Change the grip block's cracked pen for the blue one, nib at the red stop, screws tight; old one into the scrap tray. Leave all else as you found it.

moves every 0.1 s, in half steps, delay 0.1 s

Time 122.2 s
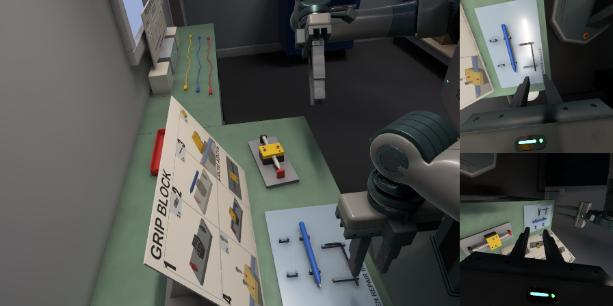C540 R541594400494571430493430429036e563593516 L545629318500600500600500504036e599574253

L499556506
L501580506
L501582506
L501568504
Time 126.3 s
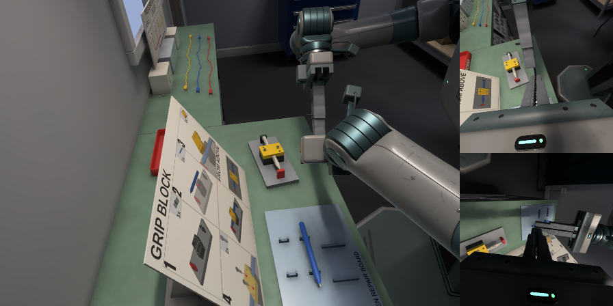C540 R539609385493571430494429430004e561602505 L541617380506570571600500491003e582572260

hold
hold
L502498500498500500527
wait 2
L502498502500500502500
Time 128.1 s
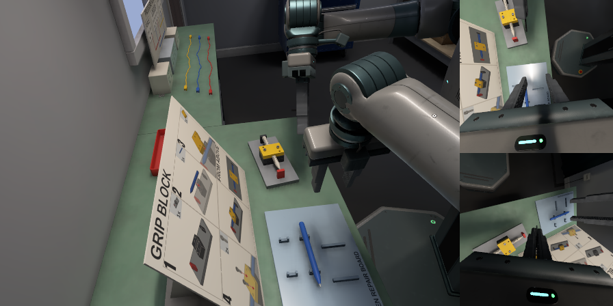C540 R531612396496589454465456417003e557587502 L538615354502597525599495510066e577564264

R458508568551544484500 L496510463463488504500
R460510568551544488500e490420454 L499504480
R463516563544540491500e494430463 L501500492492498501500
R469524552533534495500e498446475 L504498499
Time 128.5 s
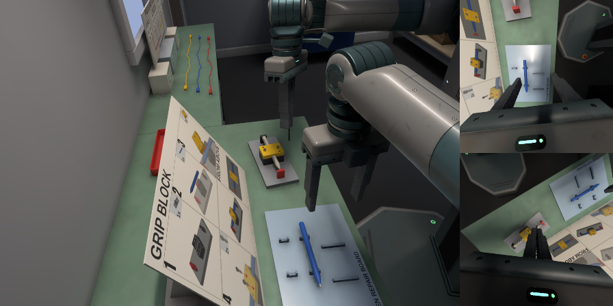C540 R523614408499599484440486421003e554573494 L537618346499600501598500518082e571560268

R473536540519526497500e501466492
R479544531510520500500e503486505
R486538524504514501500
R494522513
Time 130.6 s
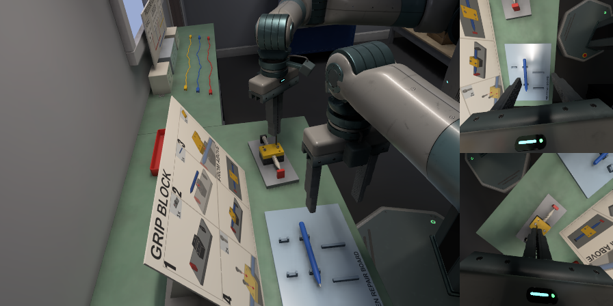C540 R518626417500600500424500434003e555568493 L538618346500600500598500519082e570560268

R504506501
R504506501
R504506501
R502506500
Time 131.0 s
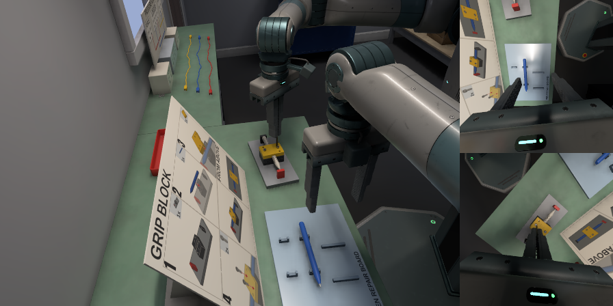C540 R519627417500600500424500434003e555569494 L538618346500600500598500519082e570560268

R502498502
hold
hold
hold
hold
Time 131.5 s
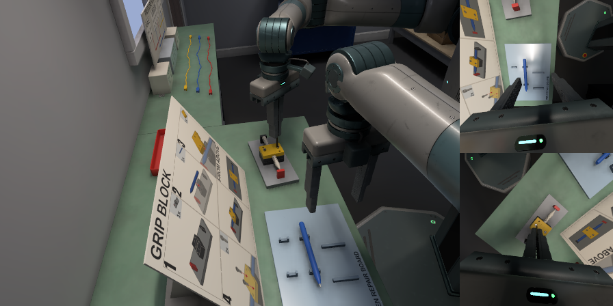C540 R519627417500600500424500434003e555569494 L538618346500600500598500519082e570560268

hold
hold
hold
hold
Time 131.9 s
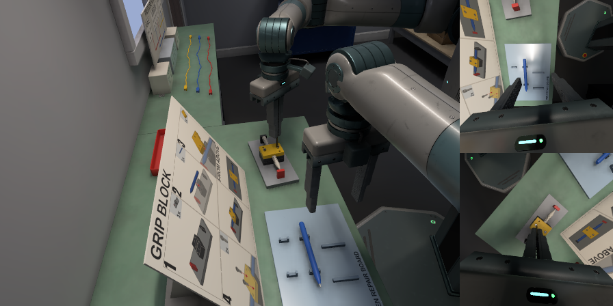C540 R519627417500600500424500435003e555569494 L538618346500600500598500519082e570560268

hold
hold
hold
hold
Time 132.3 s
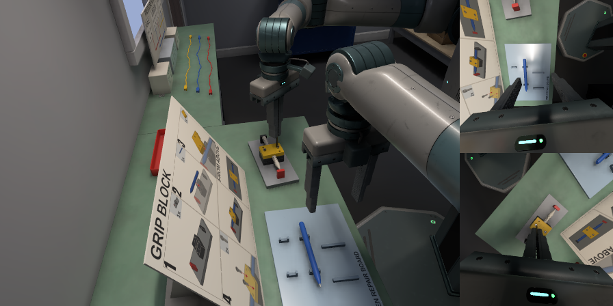C540 R519627417500600500424500435003e555569494 L538618346500600500598500519082e570560268

hold
hold
hold
hold
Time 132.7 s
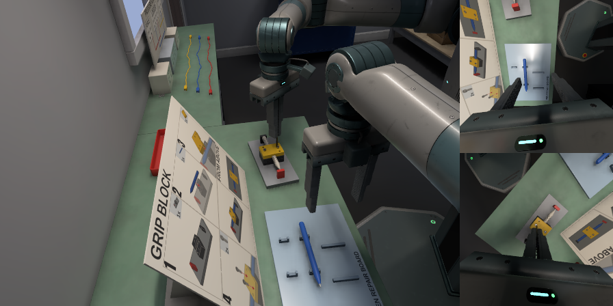C540 R519627417500600500424500435003e555569494 L538618346500600500598500519082e570560268

R502496500
R502494500
R504494503
R505498505
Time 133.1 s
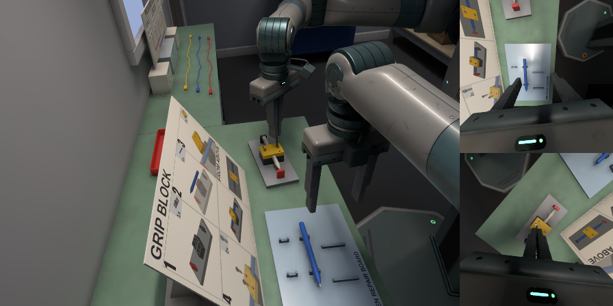C540 R519627417500600500424500434003e555569494 L538618346500600500598500519082e570560268

R505504505
R506510503
hold
hold
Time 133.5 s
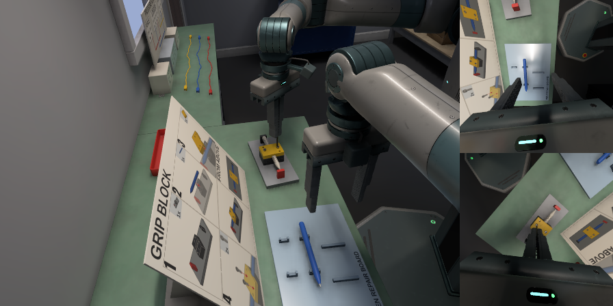C540 R519627418500600500424500435003e555569494 L538618346500600500598500519082e570560268

R504502501
R504496501
hold
hold
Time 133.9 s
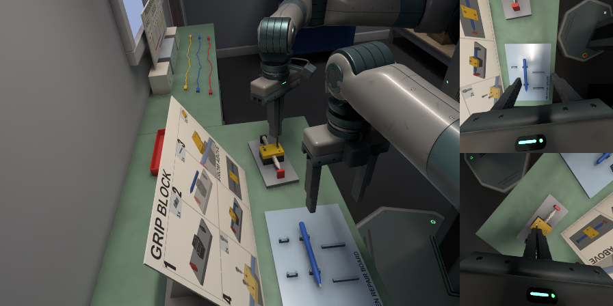C540 R519627418500600500424500435003e555569494 L538618346500600500598500519082e570560268

R504502501
R504506501
R502508500
hold
hold
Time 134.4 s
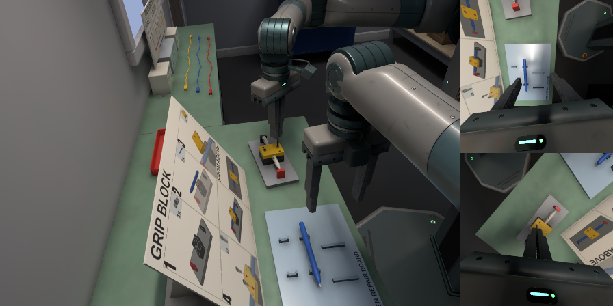C540 R519628417500600500424500435003e555570494 L538618346500600500598500519082e570560268

hold
R502500500500476500500
R500498498500446500500
R499498496500410500500
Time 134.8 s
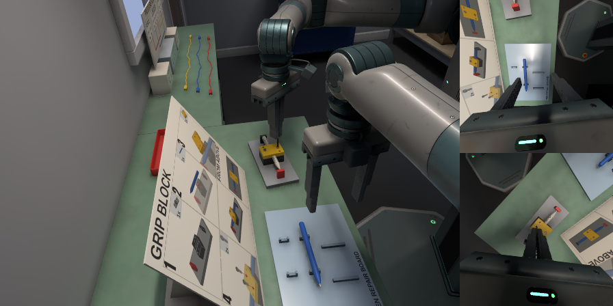C540 R519628417500600500429500429003e555570494 L538618346500600500598500519082e570560268

R499498494500384500500
R501498494498370500500e499502494
R501498492498364500500
R503498492498364500500
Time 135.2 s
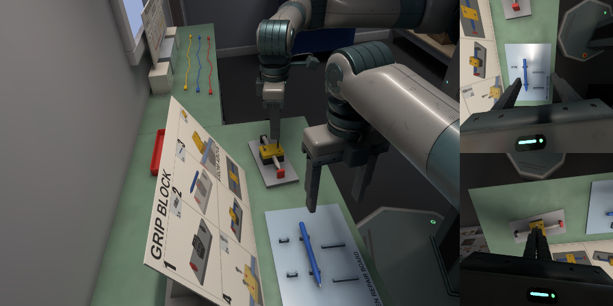C540 R519628416500600500490500400003e554571493 L538618346500600500598500519082e570560268

R505498493500362500500
R507498493500362502500
R509498495500362502500e497502491
R511498496500362500500e500500498
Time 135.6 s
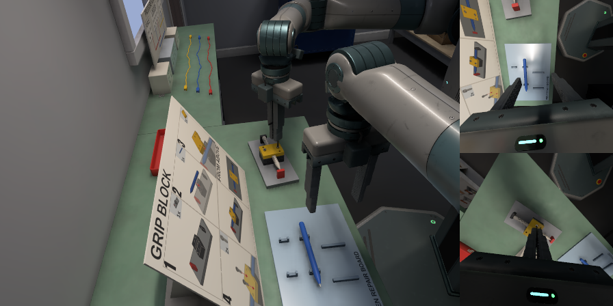C540 R519628415500600500567500426003e554571492 L538618346500600500598500519082e570560268

R511498498500362500500e499502496
R512498500500362500500e500502500
R512498502500366500500
R510498502500384500500
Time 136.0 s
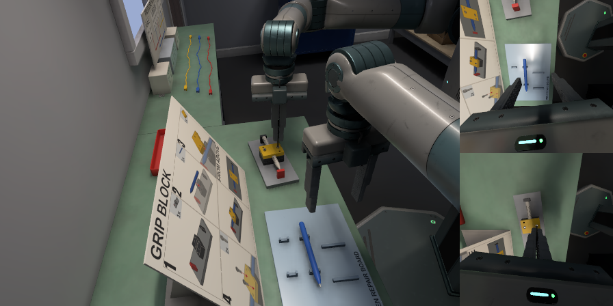C540 R521628414500600500600500501003e554571492 L538618346500600500598500519082e570560268

R508498503500408498500
R506498503500444500500
R504498503500472500500
hold
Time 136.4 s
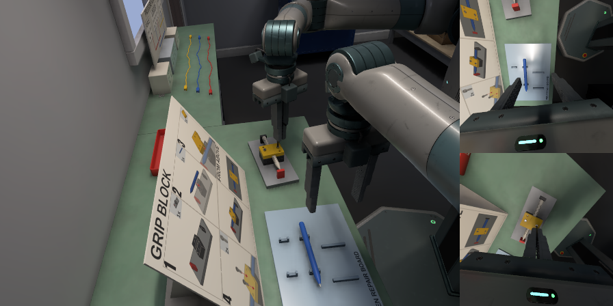C540 R521628414500600500587500549003e554572492 L538618346500600500598500519082e570560268

hold
hold
R504498503500476500500
R506498503500448500500
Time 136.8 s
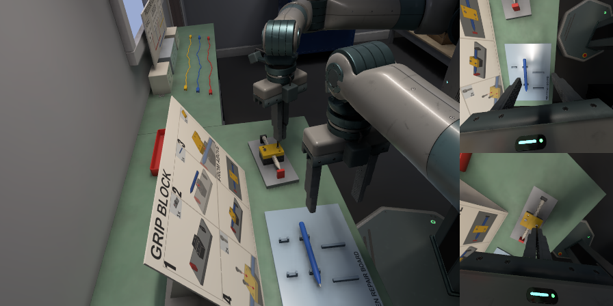C540 R521628414500600500586500552003e554572492 L538618346500600500598500519082e570560268

R507498505500410500500
R507498507500386500500e503500509
R507498509500370500500e501498506
R506498511500364500500
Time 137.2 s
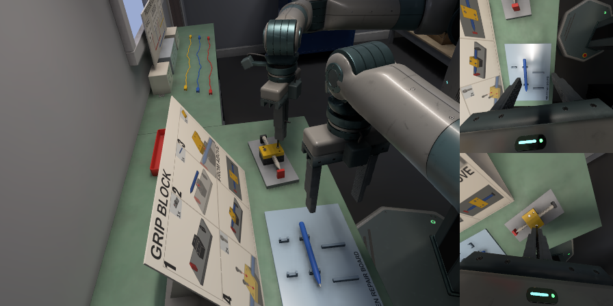C540 R522628415500600500546500589003e554572493 L538618346500600500598500519082e570560268

R504498511500364500500
R502498511500364500500
R500498510500362500500
R498498510500366500500
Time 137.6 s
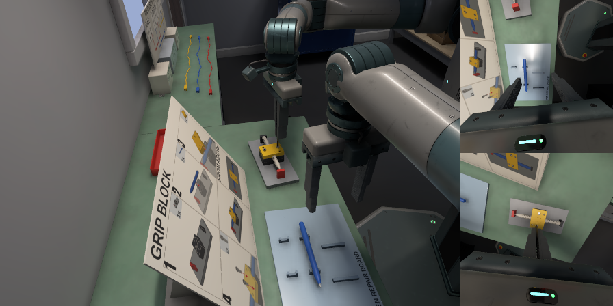C540 R522628417500600500466500594003e555573494 L538618346500600500598500519082e570560268

R499498508500384500500
R499496506500408500500e499496496
R499492504
R502488502500488500500
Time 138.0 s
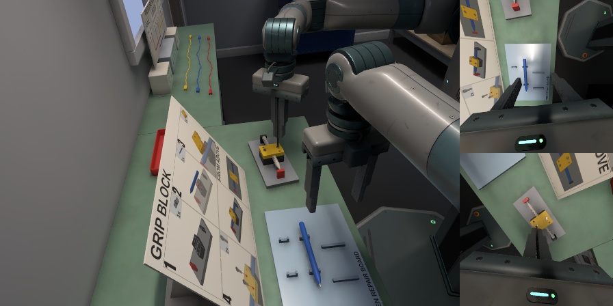C540 R522628418500600500415500553003e555573495 L538618346500600500598500519082e570560268

R504486501500532500500
R506490499500568500500
R507496495500600500500e499486494
R507498493500622500500e501462494
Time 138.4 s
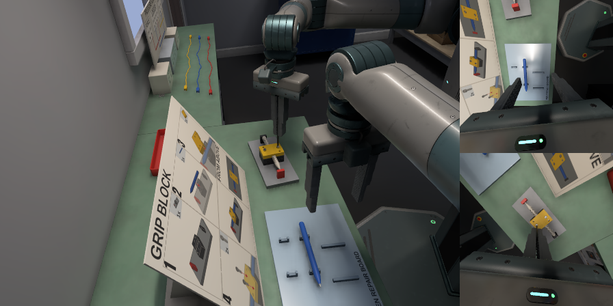C540 R522627417500600500428500569003e555572495 L538618346500600500598500519082e570560268

R505498493500632500500e501462494
R505498493500638500500e501476494
R503498492500638500500e499490492
R501498494500640500500e499492492
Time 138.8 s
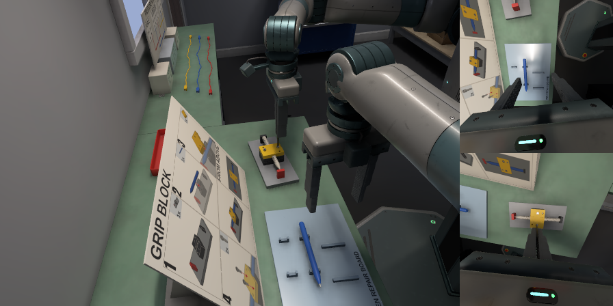C540 R523627416500600500499500600003e555567495 L538618346500600500598500519082e570560268

R499498494500638500500
R497498493500638500500
R497498495500638500500
R494498497500640500500e499490492
